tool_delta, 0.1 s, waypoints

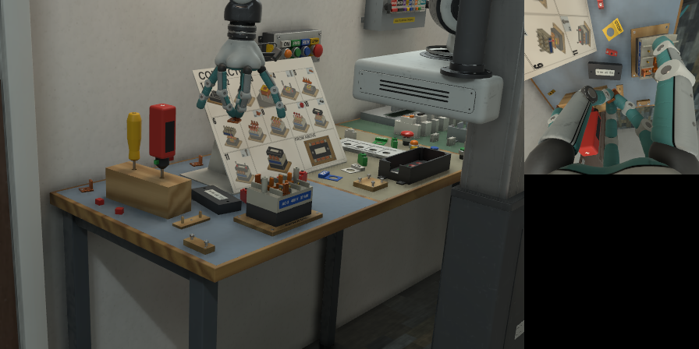R -39 336 1499, -3 100 -6, -25 -6 -97, 2, tips 0 -9 146, 89 -29 145, 6 8 146, -6 7 147, -91 -30 145. Base. Camera 548, 1 30 95, 100 -4 0

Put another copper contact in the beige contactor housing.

R519502515500505475498t500511494i500500500m491491492r508491493l499500500 B500500500
